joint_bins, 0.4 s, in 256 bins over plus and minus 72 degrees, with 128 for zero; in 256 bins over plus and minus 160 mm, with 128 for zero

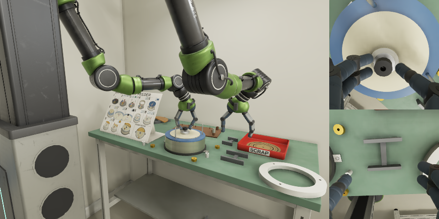R joints 13 22 70 39 -101 79, 588 -266 135, 0 -1 -100, 6 -100 1, 100, tips 0 -59 146, 12 58 147, -12 58 147. L joints -22 19 72 17 -57 151, 586 -6 111, -4 4 -100, 70 -71 -6, 33, tips 0 26 145, 12 -25 147, -12 -25 146. Torso joints 826. Base. Camera -270 -506 409, 79 58 -20, 59 -80 -1

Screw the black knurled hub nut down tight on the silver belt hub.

128 128 128 128 128 128 203 128 128 128 128 128 128 128 128 128 128 128 129 128 128 128 63 128 126 128 128 130 128 128 130 128 128 128 128 128
